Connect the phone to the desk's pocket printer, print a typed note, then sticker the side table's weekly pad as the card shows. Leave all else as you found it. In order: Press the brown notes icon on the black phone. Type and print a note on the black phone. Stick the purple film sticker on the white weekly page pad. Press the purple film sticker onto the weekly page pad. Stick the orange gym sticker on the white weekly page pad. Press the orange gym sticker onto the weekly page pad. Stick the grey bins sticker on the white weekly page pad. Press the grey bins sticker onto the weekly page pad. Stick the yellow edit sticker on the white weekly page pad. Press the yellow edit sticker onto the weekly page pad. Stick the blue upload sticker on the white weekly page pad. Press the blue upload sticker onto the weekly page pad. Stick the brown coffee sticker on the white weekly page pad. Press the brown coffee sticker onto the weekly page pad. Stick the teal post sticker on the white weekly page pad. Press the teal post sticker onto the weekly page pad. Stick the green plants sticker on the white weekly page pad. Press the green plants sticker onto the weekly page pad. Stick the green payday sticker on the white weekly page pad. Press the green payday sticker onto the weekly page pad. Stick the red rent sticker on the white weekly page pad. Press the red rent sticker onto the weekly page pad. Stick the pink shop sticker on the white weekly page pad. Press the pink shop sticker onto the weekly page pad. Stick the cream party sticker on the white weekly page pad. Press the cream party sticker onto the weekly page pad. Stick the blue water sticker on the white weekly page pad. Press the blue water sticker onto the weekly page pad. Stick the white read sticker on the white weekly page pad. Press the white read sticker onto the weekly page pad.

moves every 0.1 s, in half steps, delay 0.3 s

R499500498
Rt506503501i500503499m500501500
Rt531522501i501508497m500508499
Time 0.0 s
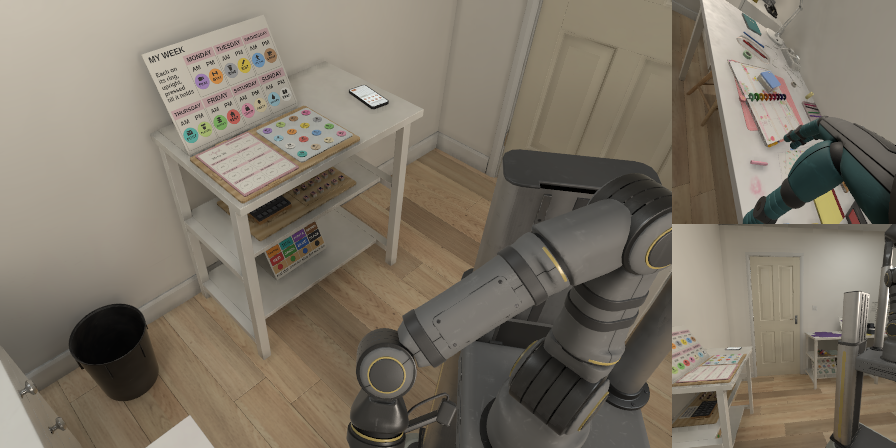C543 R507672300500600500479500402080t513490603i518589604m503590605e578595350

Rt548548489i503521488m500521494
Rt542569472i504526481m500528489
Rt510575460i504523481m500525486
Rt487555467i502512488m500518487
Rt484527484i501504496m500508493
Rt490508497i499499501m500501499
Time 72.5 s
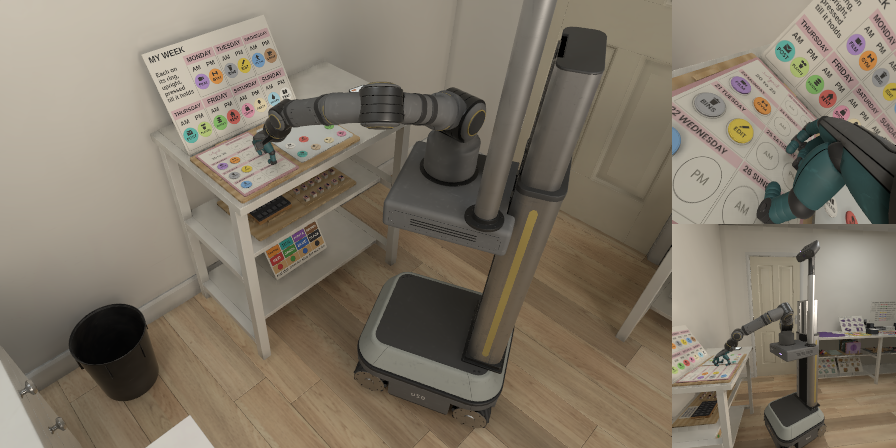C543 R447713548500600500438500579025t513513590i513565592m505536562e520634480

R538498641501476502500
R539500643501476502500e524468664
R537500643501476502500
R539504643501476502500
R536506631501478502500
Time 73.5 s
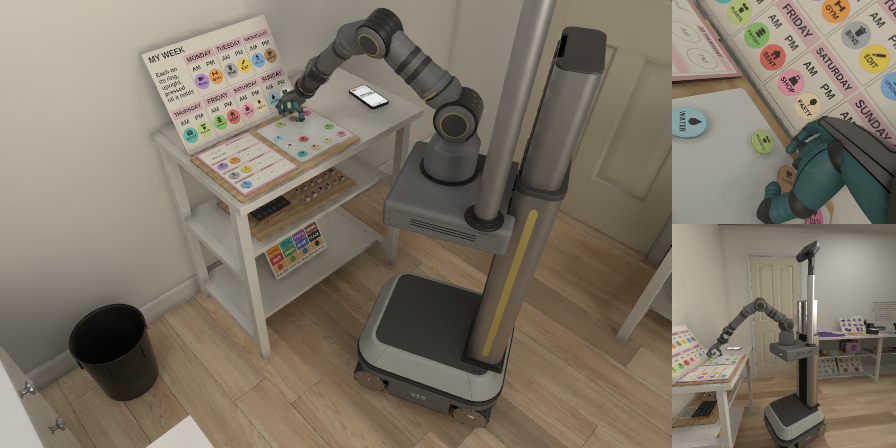C543 R462714601500600500417500556025t513513590i513565592m505536562e522620537

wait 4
R499500498
hold
hold
R499508498
R499514498500502500500t500502500i500497499
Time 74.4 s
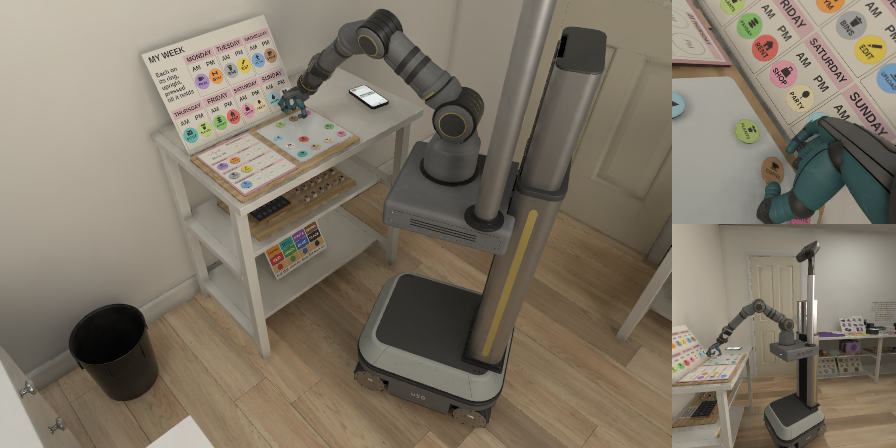C543 R463714605500600500416500555025t513513590i513565592m505536562e523622541

R499520498t501508500i501491500
R500518500t501509501i501494500
R501512502t500502500i500498499m500500499
Rt500497500i500498500m500500501
Rt499496499i500499500
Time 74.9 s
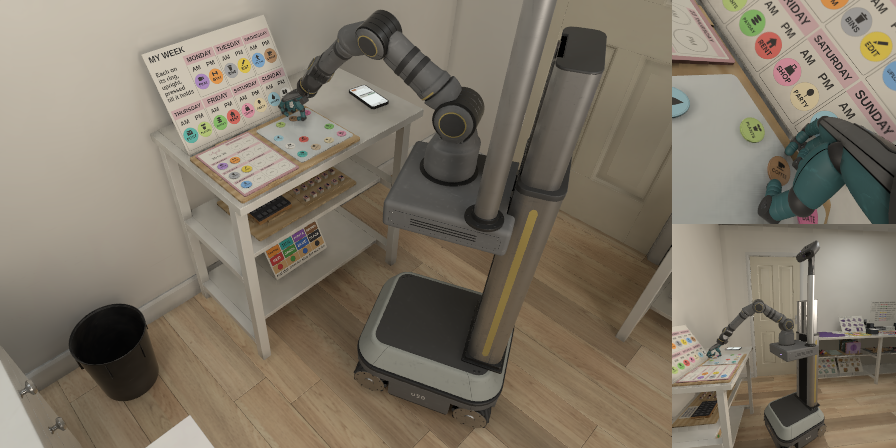C543 R463717604500600500417500555018t514517590i514560592m505536562e522623541

R500504500t500499500i501497500m500500499
Rt500502499i501496499m500500497
hold
Rt500503500i500496500m500500497
Rm500500497
hold
R500502500m500500497
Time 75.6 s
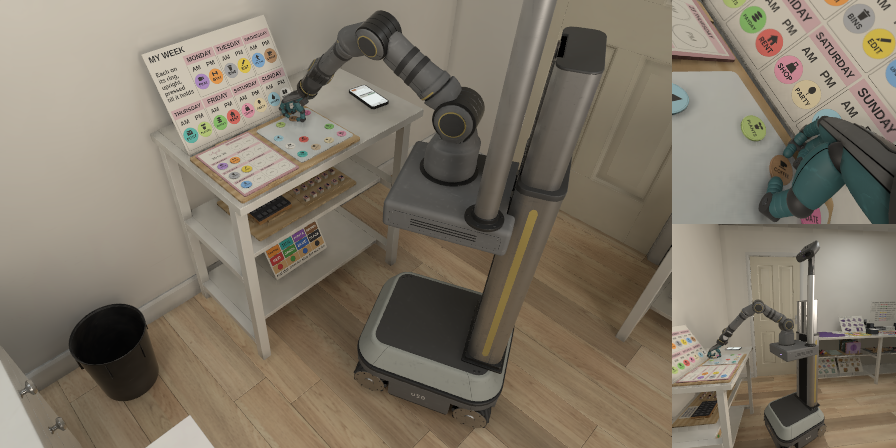C543 R463718605500600500417500556016t514518590i515556590m505536560e522623542

R500494500
R501484496500502500500
R496480478500504500500m500501498
R489482455500508500500
R479486421500514500500
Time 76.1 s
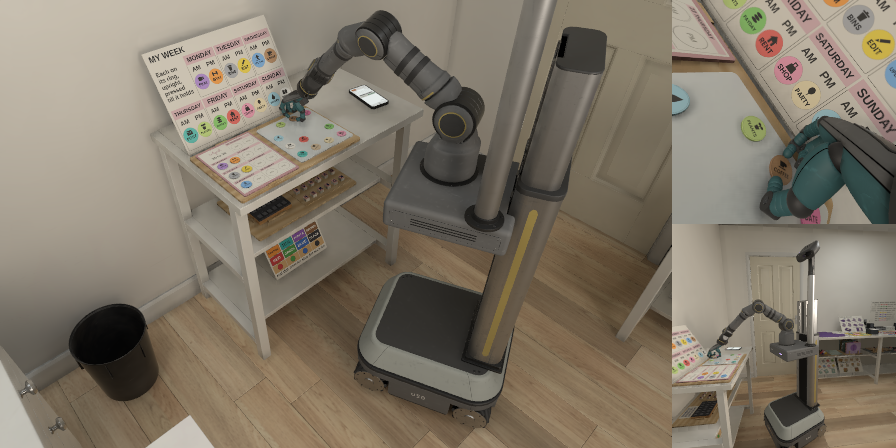C543 R463717605500600500417500555015t513519591i514557592m505536556e522623541

R473490393500520500500
R467490372500524500500
R467492364500524500500
R467494362500524500500t500503499i501494498
R467496364500526500500
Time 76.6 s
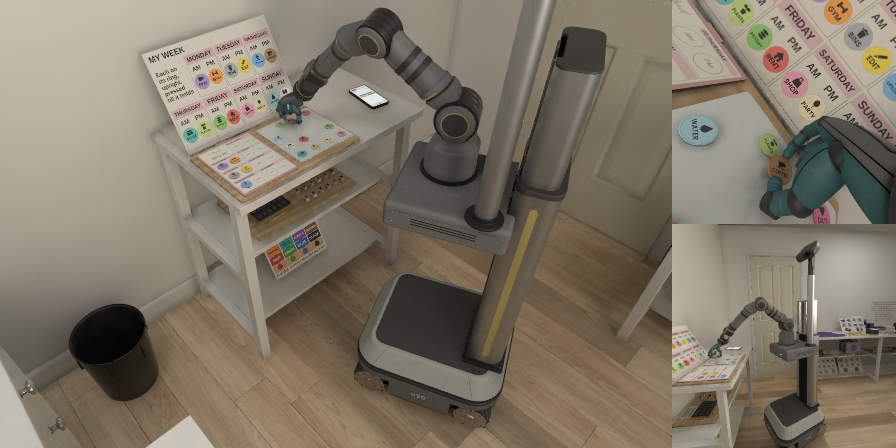C543 R460714594500600500421500561015t514519591i514556592m505537554e522619533

R465496364499526498500
R465496364500526500500e496580320
R463498363500526500500
R465500362502526499500
R465504362502526499500
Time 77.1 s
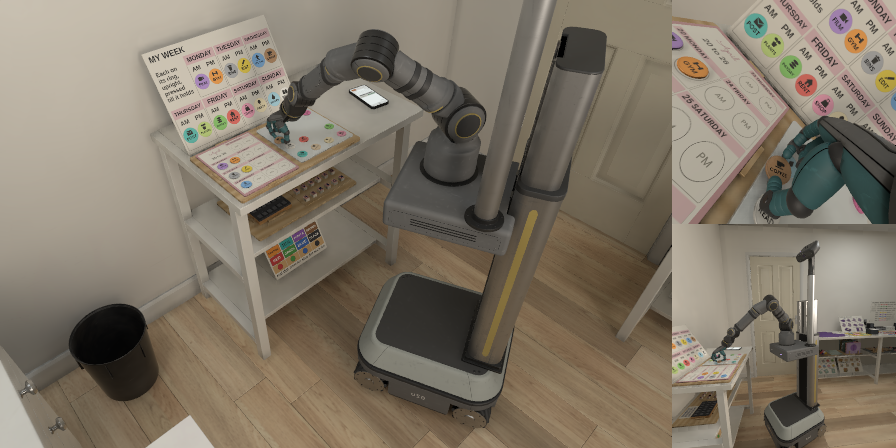C543 R454713567500600499432500574015t514519592i514556592m505537554e517621504

R466506366502524499500
R471508385500522500500i501495498m500500501
R478506410500518500500
R486504446i501494498
Rt499503498
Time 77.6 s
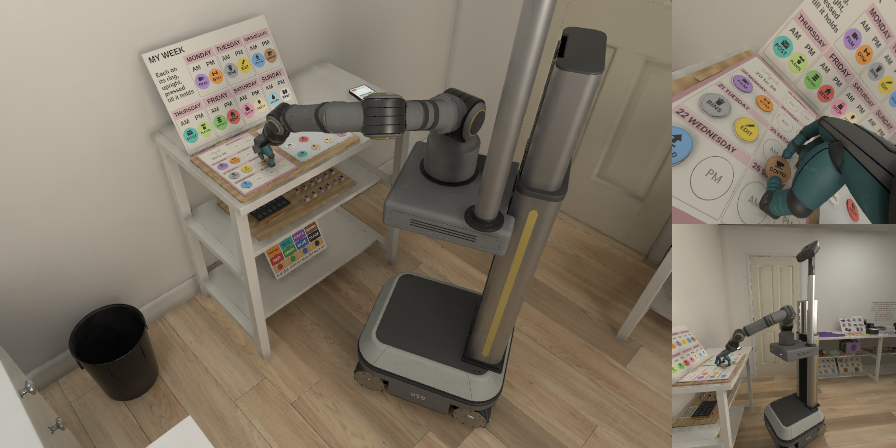C543 R446713540500600500446500584015t514519592i514556592m505537554e521639475

Rt499502498i501495498
Rm500500501
hold
Rm500499502
hold
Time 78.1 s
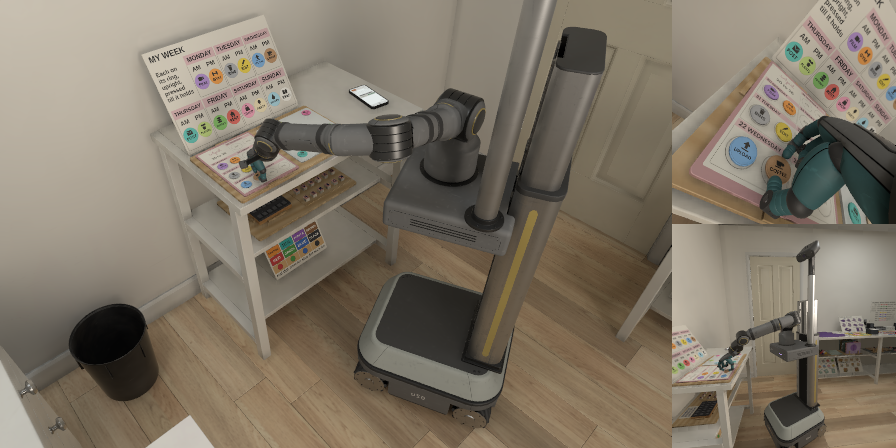C543 R443714528500600500453500588015t514519591i515556592m505537555e524646469

hold
hold
R501500504
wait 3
R499504504500498500500
R500510506
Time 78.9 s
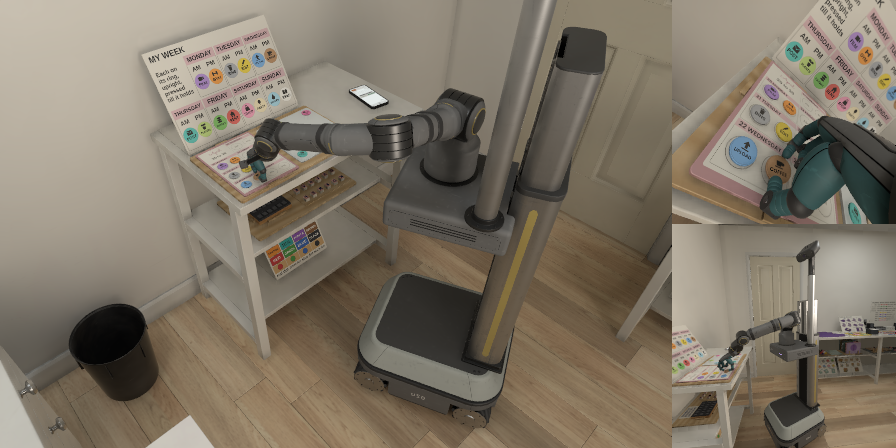C543 R443714528500600500453500588015t514519591i515556592m505536557e524646469

R500512506
R501512504t499501499i500496499
R501506502t500501500i500499500
R502500501t500499500i500501500
R504492499t500498500i500502500
R506488492t500497500i500503500
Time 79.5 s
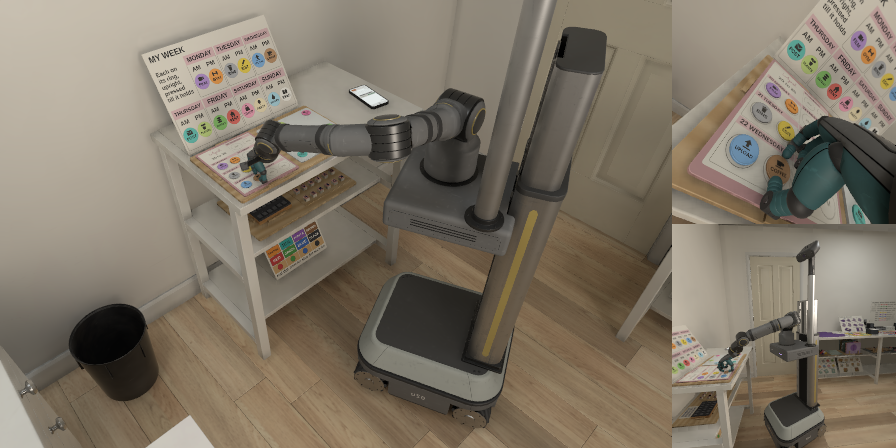C543 R443716528500600500452500588015t513519591i514556592m505536557e523646470

R514488475t499494500i499508500m500500502e523498479
R521494463i499508499m500500504e530500473
R519506465t500497499m500500504e524504476
R513514480m500500503e515508485
R505514494e505508494
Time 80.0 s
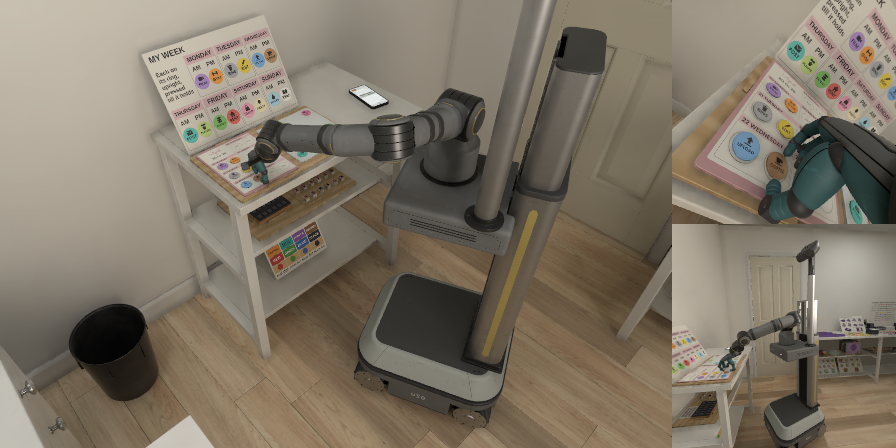C543 R445715526500600500452500588022t513514591i514562592m505536558e525646468

Re501506498
Rt500501500m500500501
Ri500500501
R501504502498498501500
Ri499500501
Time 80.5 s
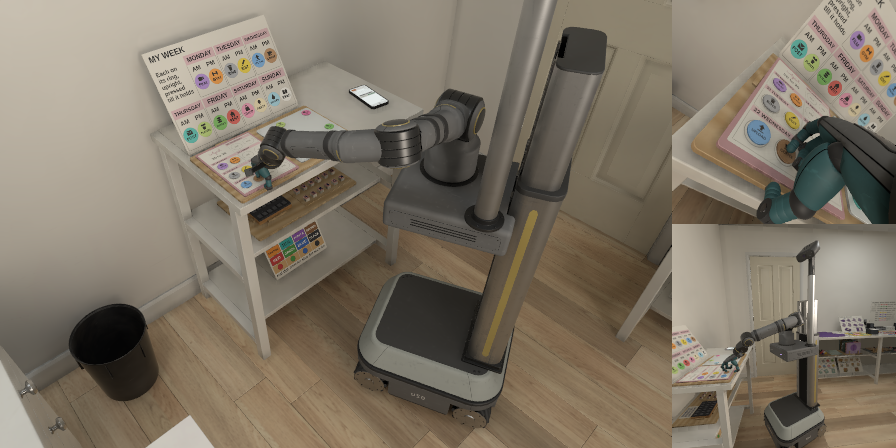C543 R447716523500600500452499588026t513513590i514566591m505536562e528647465

hold
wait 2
R500496500
R503488503i499500502
R513484517499502498500
R528482538
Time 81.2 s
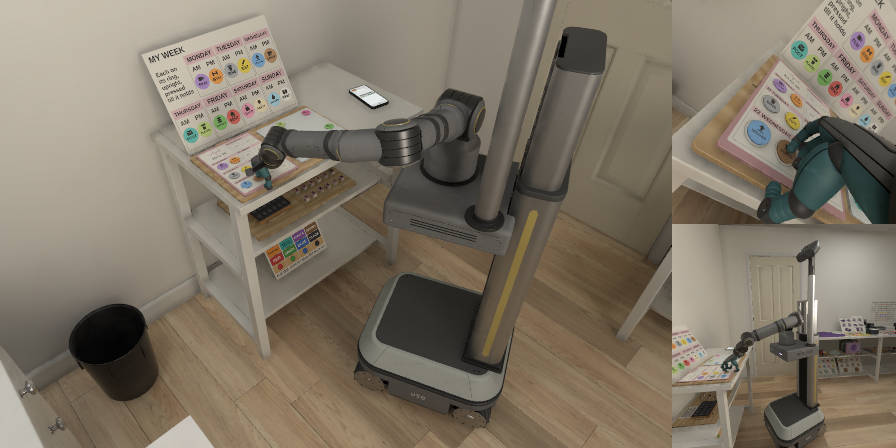C543 R447716523499600500451499587024t513514590i513565591m505536562e528646465

R547482563500504500500i500500499
R562484586500506500500
R574488599500506500500i500500499e498450523
R578494606500506500500
R581502608500506500500
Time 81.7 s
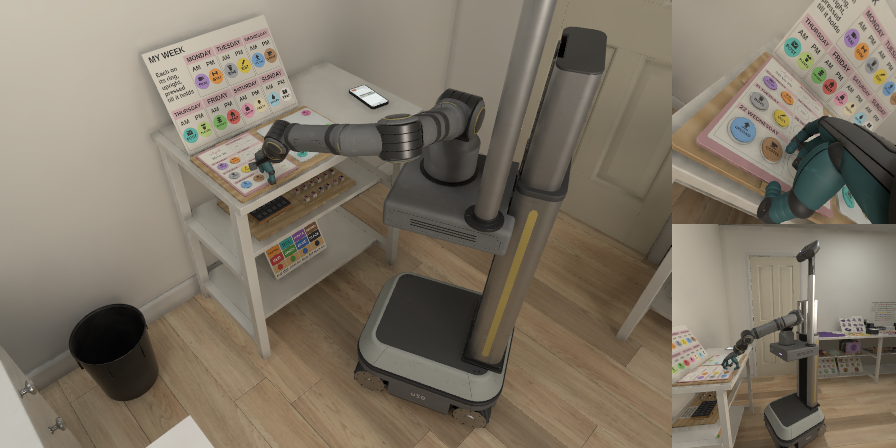C543 R450714527500600500452500588025t513514590i513566592m505536562e528643466

R578508605500506500500
R568512591499506498500
R554512572
R534508544
R517504524500502500500
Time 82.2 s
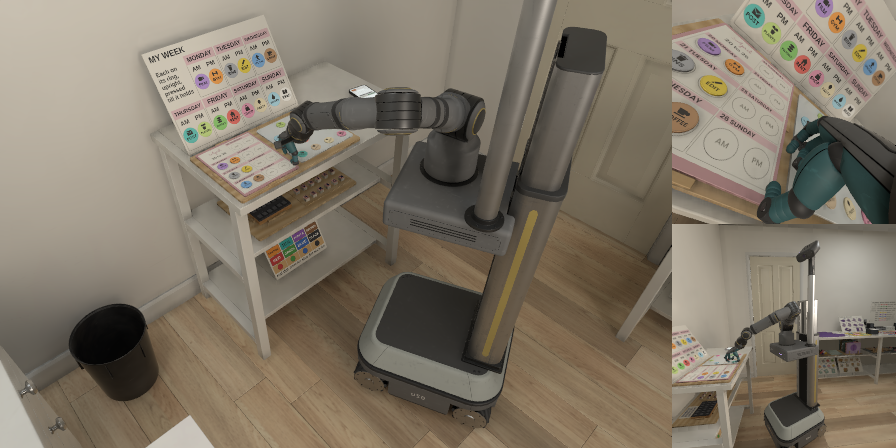C543 R465713547499600500456500590025t513514590i513566592m505536562e527631473

R507500509
hold
hold
hold
R499508502
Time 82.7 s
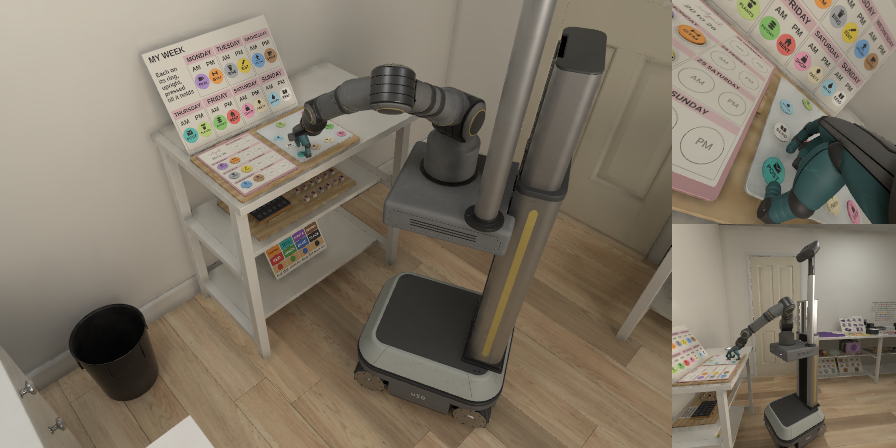C543 R472714557500600500458500591025t513514590i513566592m505536562e525625481

R496514501t500502500i500497500
R498520501t501508500i501492500
R498518501i501495500
R501512502t500502500i500498499m500500499
Rt499495500i500498500m500501500
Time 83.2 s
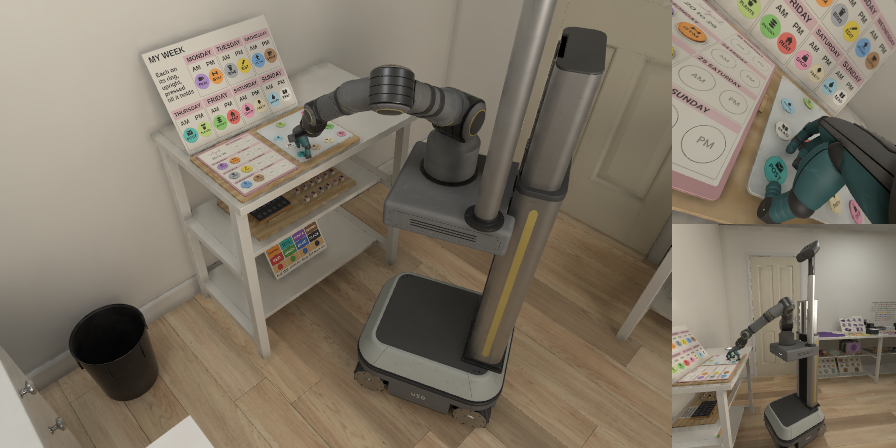C543 R472716556500600500458500591023t513515590i513564592m505536562e524626481

Ri500496501
hold
R500504500t500499500i500500501
Rt501503500i500499500m500500499
Rt501505499i500498499m500500497
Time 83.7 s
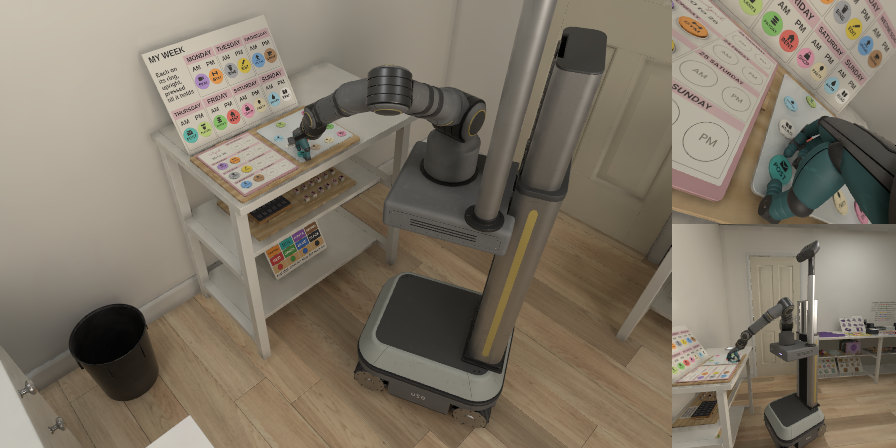C543 R472717557499600500458500591019t513515590i514557591m505537562e523626482

hold
Rt500503500i500497500m500500497
R500502500m500500497
R500492500
R497482503500498500500m500500497
R481480506500494500500
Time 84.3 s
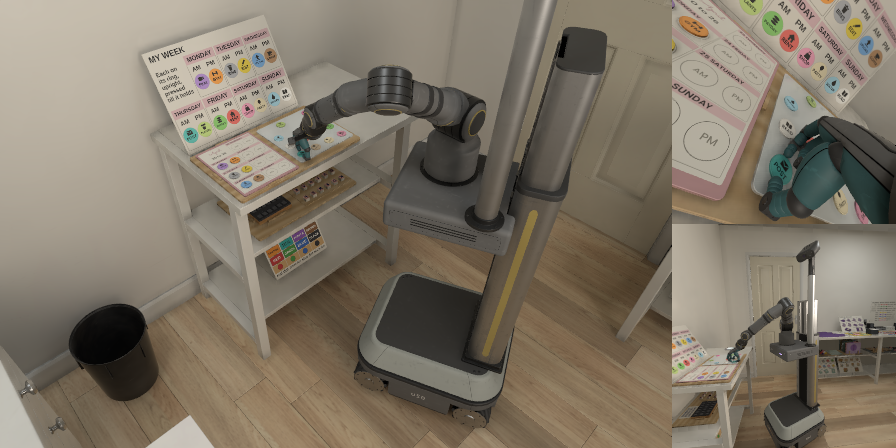C543 R472717557499600500458500591016t514518590i514557590m505537559e523626482

R460480512500486500500t500503499i501494498m500500498e489500513
R428486518500476500500e474504534
R403486524500468500500e464506554
R387488526500464500500e458506570
R379488528501462502500e456512577
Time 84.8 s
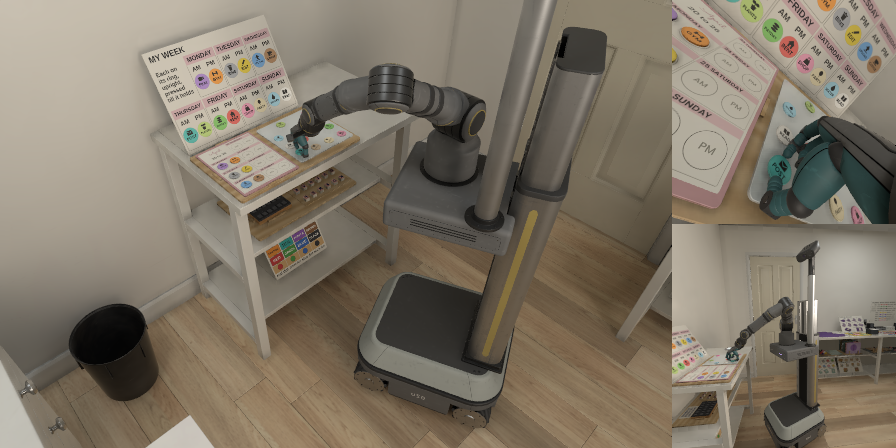C543 R470715557500600500455500589015t514519591i514557592m505537555e524625482

R377494527501460502500e454522580
R377496529501460502500e455532582
R377502529501458502500e456544585
R379504528499460502500
R396506523499466502500
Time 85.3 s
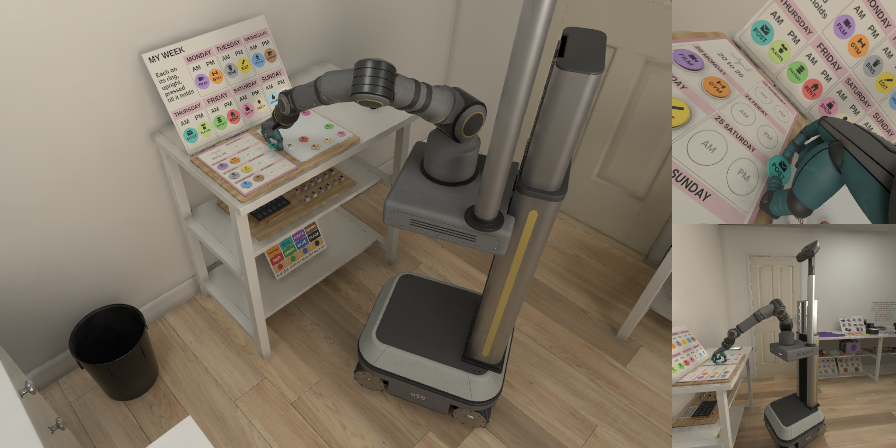C543 R448713562500600500436500577015t514519591i514556592m505537555e515628494

R418506519499472502500
R449504512
hold
hold
hold
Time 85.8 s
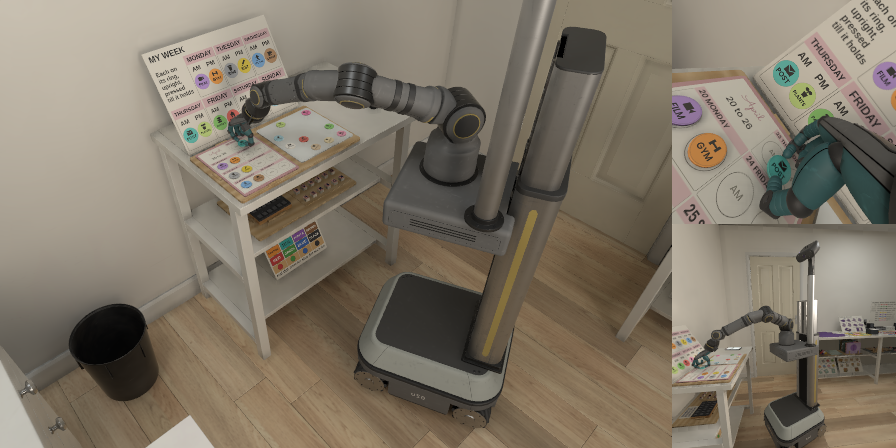C543 R426714567501600500418500558015t514519591i514556592m505537555e508639510

hold
hold
R498506501500502500500
R498512501500504500500
R498514501
R500510500i501496499m500500499
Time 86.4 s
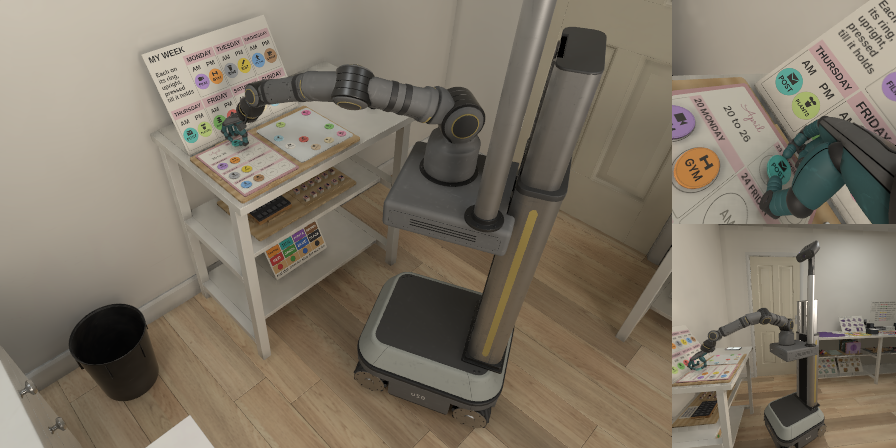C543 R423714567500600500416500555015t514519591i514556592m505537555e507641513

Rt500501500i500499500m500500499
R500500500t500499500i500501500m500500501
R504492499t500498500m500500501
R509488495t500497500i500502500
R525488487t499493500i499508500m500500503
